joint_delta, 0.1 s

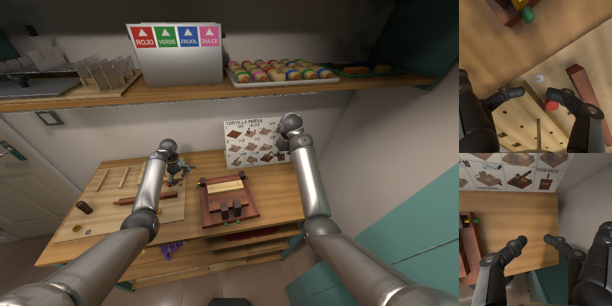R joints 39 6 -5 88 -18 -109 94, 698 -268 231, 33 -21 -92, 17 -94 28, 27, tips 0 -23 145, 23 101 130, 0 22 147, -23 101 131. L joints 42 3 11 56 -32 -98 -5, 683 274 55, 1 -1 -100, -89 46 -1, 32, tips 0 26 129, 23 -103 129, 0 -24 130, -23 -102 130. Torso joints 851. Base. Head 0 41. Camera 141 0 726, 75 0 -66, 0 -100 0

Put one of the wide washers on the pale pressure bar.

R500500500500500500500499t500500500i500502498m500500500r500502498 L495504493492503518500499t500500500i500499500m500501500r500498499 B500500500
